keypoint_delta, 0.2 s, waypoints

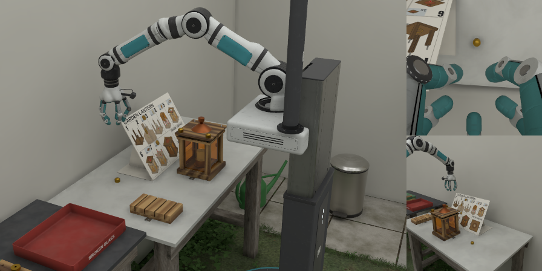R -376 777 1921, 1 100 0, -97 1 -24, 50, tips 0 -33 146, 31 -10 147, 19 27 146, -20 27 146, -31 -10 146. Base. Camera 1073, 0 41 91, 100 1 0

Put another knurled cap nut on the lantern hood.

R489552498493500506507499494t500501500i499500500m500499500r501499500l501500500 B500500500
